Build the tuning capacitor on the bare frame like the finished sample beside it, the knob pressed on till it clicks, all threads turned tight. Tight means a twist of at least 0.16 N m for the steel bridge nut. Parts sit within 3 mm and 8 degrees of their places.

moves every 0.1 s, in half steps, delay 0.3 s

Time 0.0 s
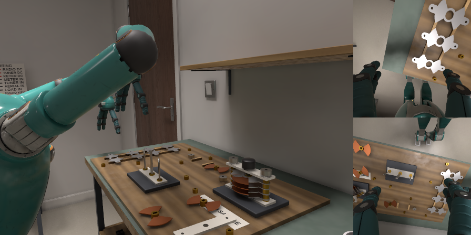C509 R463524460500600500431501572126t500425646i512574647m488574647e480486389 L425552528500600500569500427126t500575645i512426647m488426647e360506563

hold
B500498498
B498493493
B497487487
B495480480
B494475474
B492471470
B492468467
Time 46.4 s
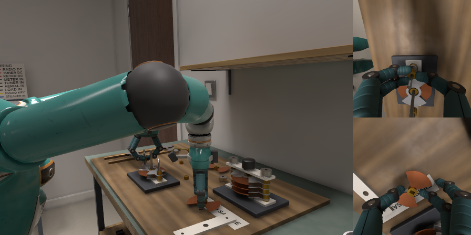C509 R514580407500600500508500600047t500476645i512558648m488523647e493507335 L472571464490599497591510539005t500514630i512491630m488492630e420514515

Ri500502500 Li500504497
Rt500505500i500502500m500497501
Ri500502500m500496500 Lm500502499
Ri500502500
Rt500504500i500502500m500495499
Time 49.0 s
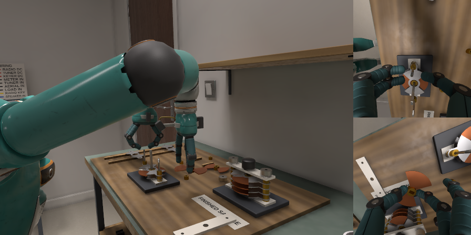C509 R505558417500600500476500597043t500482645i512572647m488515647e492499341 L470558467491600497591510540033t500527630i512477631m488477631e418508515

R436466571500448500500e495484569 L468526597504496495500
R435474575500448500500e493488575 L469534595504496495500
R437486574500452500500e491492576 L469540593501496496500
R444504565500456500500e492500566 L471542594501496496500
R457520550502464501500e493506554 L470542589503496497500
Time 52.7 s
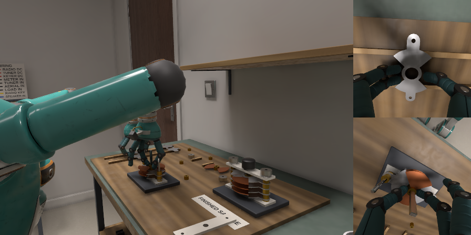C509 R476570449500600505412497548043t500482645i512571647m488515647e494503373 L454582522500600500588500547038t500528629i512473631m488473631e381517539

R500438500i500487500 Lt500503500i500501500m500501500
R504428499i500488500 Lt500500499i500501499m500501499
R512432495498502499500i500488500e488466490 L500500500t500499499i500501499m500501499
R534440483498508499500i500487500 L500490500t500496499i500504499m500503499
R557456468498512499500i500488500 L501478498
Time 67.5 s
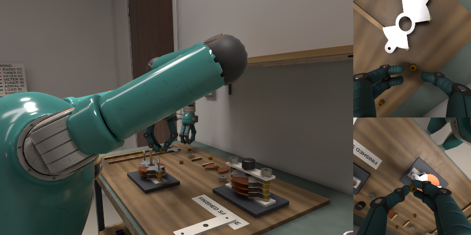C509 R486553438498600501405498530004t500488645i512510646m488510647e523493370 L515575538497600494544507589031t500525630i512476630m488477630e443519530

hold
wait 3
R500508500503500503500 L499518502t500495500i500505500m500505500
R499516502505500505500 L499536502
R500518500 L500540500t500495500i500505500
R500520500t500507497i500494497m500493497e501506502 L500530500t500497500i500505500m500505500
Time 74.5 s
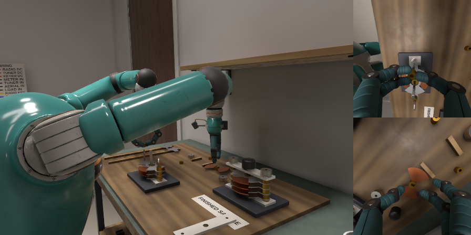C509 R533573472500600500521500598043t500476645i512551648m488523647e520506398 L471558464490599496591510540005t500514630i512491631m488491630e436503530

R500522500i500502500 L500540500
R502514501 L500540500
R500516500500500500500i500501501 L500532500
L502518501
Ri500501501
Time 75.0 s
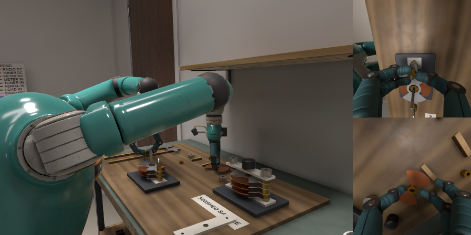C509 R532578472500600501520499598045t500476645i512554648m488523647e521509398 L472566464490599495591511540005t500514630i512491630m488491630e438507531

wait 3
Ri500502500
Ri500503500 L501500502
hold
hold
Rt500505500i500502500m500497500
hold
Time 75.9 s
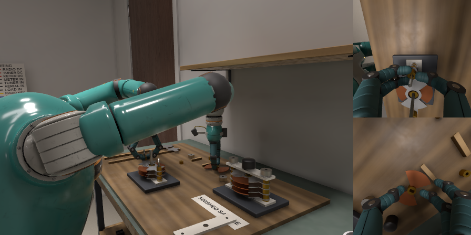C509 R532579472500600503521497598045t500476645i512554647m488523647e521509397 L472569464490599495591511540005t500514630i512491630m488491630e438509531

Rt500505500i500500501
Rt500503500i500499501m500496500
Ri500497501
Rm500496500
Ri500497502m500496500
R501512498m500496499
Rm500495499
Ri500499501m500495499
R501514498i500500501
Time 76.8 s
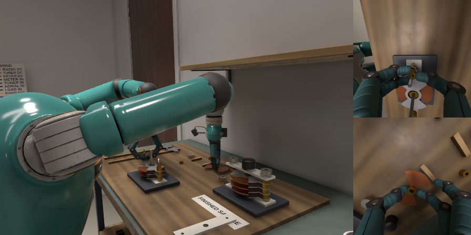C509 R533579472500600503521497598034t500482645i512553648m488515647e521509397 L472569464490599495591511540005t500514630i512491630m488491630e438509531

Ri500502500m500496499
Rt500494500i500500499m500502501
Ri500493499
R501512498i500491499
R501504498i500488500m500501500
R501494496t500499500i500487500
R499480498i500487500
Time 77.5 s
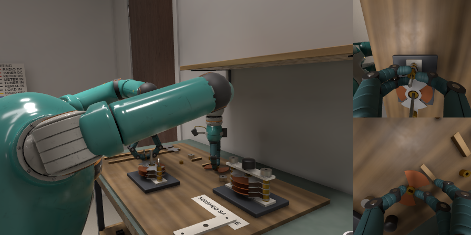C509 R533579472500600503520497598037t500478645i512553647m488513646e521510397 L472569464490599495591511540005t500514630i512491630m488491630e438509531

R498466499i500488500
R500466500i500488500
R500476500i500488500
R500486500i500488500
Ri500491500m500509500
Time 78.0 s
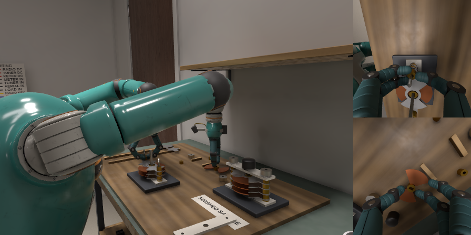C509 R532575472500600501520499598033t500476645i512539646m488514646e520508397 L472569464490599495591511540005t500514630i512491630m488491630e438509531

hold
hold
hold
hold
hold
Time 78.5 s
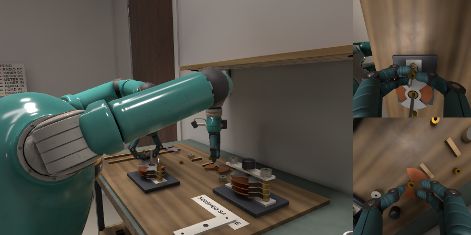C509 R533571472500600500520499598028t500476645i512524646m488519646e520506397 L472569464490599495591511540005t500514630i512491630m488491630e438509531

Ri500507501
hold
Ri500507501
Ri500507501
Ri500507501
Ri500507501
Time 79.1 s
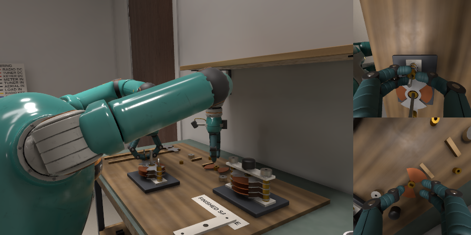C509 R533572472500600500520500598032t500476645i512529647m488523647e520506397 L472569464490599495591511540005t500514630i512491630m488491630e438509531

Ri500507500
Ri500507500
Ri500507500
Ri500507500
Ri500507500
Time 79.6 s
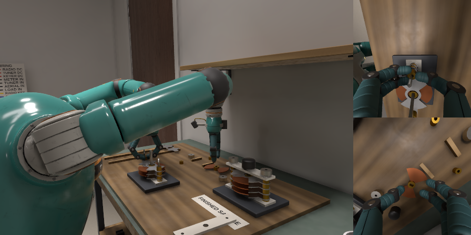C509 R533572472500600500520500598037t500476645i512538648m488523647e520506397 L472569464490599495591511540005t500514630i512491630m488491630e438509531

Ri500507500
R500502500i500507499e498494501
R500510500i500507499
R499520498i500506500
R501530498
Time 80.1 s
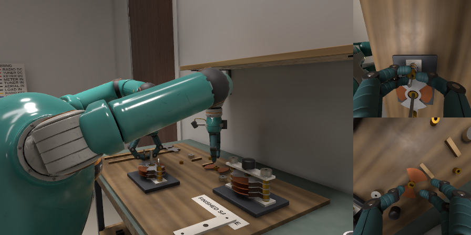C509 R533572472500600500520500598042t500476645i512548648m488523647e520506397 L472569464490599495591511540005t500514630i512491630m488491630e438509531

R502530501500502500500i500503500
R500526500i500503500
R498520499i500503500
R500514500
R500516500
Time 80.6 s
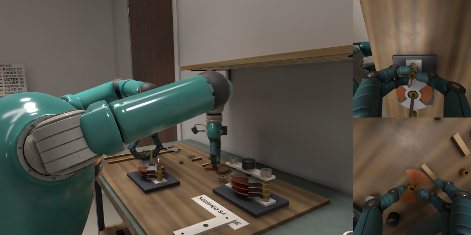C509 R533578472500600500521500598045t500476645i512555648m488523647e520508398 L472569464490599495591511540005t500514630i512491630m488491630e438509531

hold
Ri500502500
hold
hold
Rt500505501i500501501m500497501
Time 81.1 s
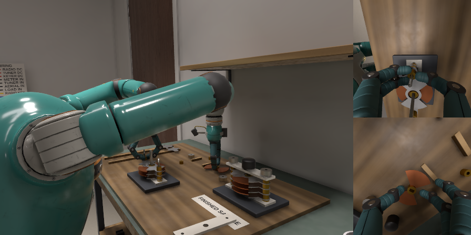C509 R533579472500600503521497598045t500476645i512555648m488523647e521509397 L472569464490599495591511540005t500514630i512491630m488491630e438509531

Rt500505500i500500501
Rt500505500i500499501m500497500
Rt500503499m500495499
Rt500502500i500499501m500495499
hold
Ri500499501m500496500
Rm500496500
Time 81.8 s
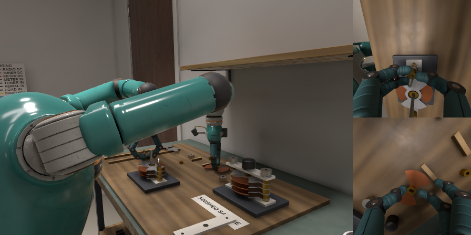C509 R533579472500600503521497598038t500481646i512554648m488519647e521509396 L472569464490599495591511540005t500514630i512491630m488491630e438509531

Ri500498501m500496499
Rt500501499m500495499
Rt500502499m500495499
Rm500495499
Rt500499500i500500499m500501500
Ri500492499
Ri500491499
R499504498i500488500
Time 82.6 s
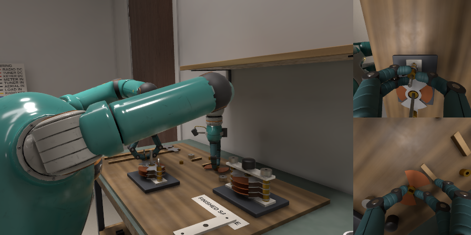C509 R533579472500600503521497598033t500483645i512554648m488512646e521509396 L472569464490599495591511540005t500514630i512491630m488491630e438509531

R499494496i500487500
R499480498i500487500
R500468500i500488500
R500466500i500488500
R500474500i500488500e493480504 Lt500495497i500504498
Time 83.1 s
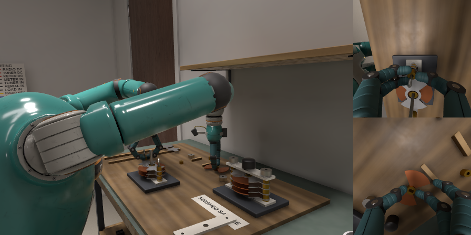C509 R532579472500600501521499598031t500481645i512547646m488513646e521509397 L472569464490599495591511540005t500514630i512491630m488491630e438509531

R500486500i500488500e496490505
Rt500495500i500490500m500510500e498494501
hold
hold
Rt500498500
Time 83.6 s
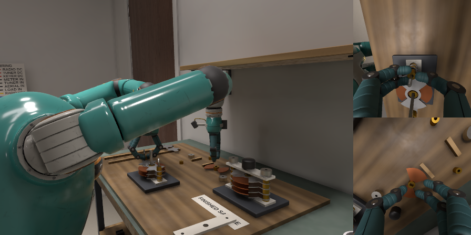C509 R532571472500600501521499598023t500481645i512530646m488513646e520505397 L472569464490599495591511540005t500514629i512491630m488491630e438509531

hold
hold
Ri500507501
hold
Ri500507501
Ri500507501
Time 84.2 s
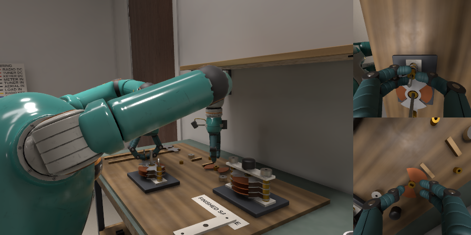C509 R533572472500600500521500598030t500476645i512523646m488523646e520505397 L472569464490599495591511540005t500514629i512491631m488491630e438509531

Ri500507501
Ri500507501
Ri500507500
Ri500507500
Ri500507500
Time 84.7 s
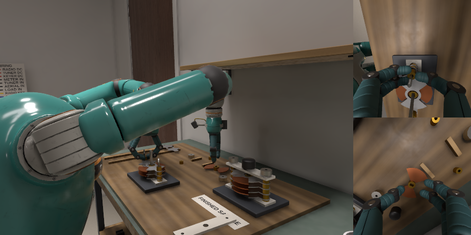C509 R533572472500600500521500598035t500476645i512534648m488523646e520505397 L472569464490599495591511540005t500514629i512491631m488491630e438509531

Ri500507500
Ri500507500
Ri500507500
Ri500507499
R500508500500498500500i500507499
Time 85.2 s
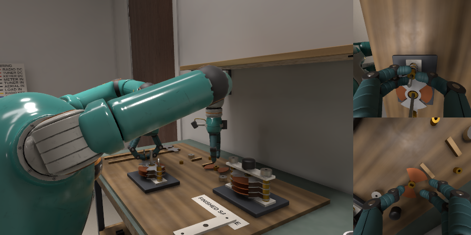C509 R532572472500600500521500598040t500476645i512544648m488523646e520505397 L472569464490599495591511540005t500514629i512491631m488491630e438509531

R498520499498496499500i500506500
R498528499
R500530500
R501526498i500503500
R501520498
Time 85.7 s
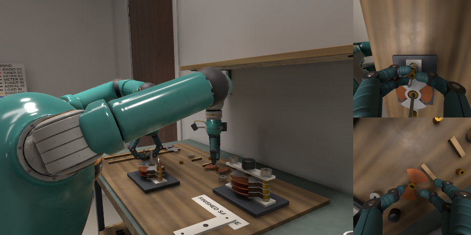C509 R532575472500600500519500598045t500476645i512553648m488523646e520506398 L472569464490599495591511540005t500514629i512491631m488491630e438509531

R500514500
R500516500
R500516500498500501500
Ri500501500
Ri500501501
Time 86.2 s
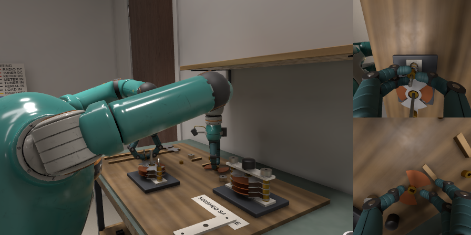C509 R532578472501600501520499598045t500476645i512555648m488523646e521509397 L472569464490599495591511540005t500514629i512491631m488491630e438509531

Ri500500501
Rt500505500i500499501m500497501
Ri500498501
Rt500505500
Rt500503500m500496500
Ri500498501m500495499
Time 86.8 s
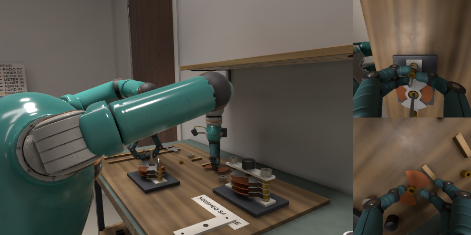C509 R532579472500600502520498598043t500478645i512554647m488522647e521509397 L472569464490599495591511540005t500514629i512491631m488491630e438509531

Rm500495499
Rm500495499
Rm500496499
Rm500496499
Rm500496499
Rm500496499
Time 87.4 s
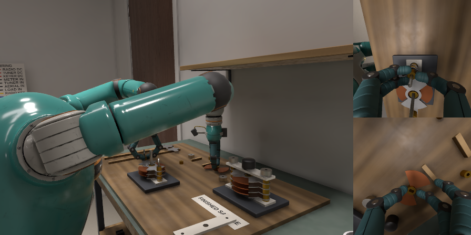C509 R532579472500600503520497598035t500482645i512554647m488515646e521509397 L472569464490599495591511540005t500514629i512491631m488491630e438509531

Rm500496500
hold
R501512498t500501500
R501504498t500502500
R501496498
R501496498t500503499i500498501
Rt500503499i500500501
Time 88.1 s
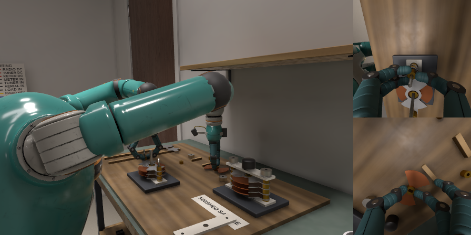C509 R532579472500600502520498598033t500482646i512554648m488511646e521509397 L472569464490599495591511540005t500514629i512491631m488491630e438509531

Rt500501500i500503500
Rt500499500i500504500m500499500
Ri500506499m500499500
Rt500498500
Ri500504500
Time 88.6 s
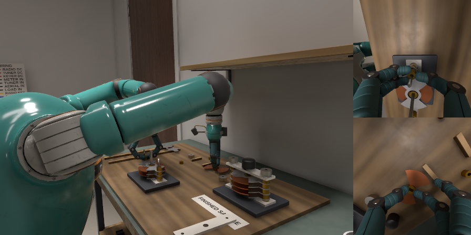C509 R532578471500600500519500598030t500485645i512554649m488510646e521509398 L472569464490599495591511540005t500514629i512491631m488491630e438509531

Rt500495500i500504500m500503500 L500500500
Rt500495500i500502500
Rt500495500i500502500
Rt500496500i500502500m500503499
Rm500503500
Ri500502500m500504500
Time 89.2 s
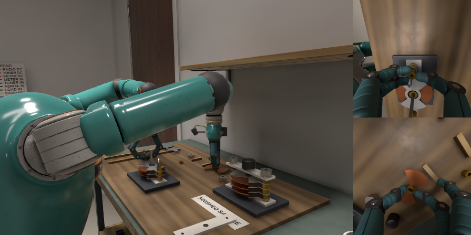C509 R532578471500600500519500598039t500480645i512561648m488511646e521509398 L472569464490599495591511540005t500514629i512491631m488491630e438509531

Ri500502500m500505501
Ri500502500
Ri500502500m500505500
Ri500502500m500504500
Ri500502500m500505500
Ri500502500
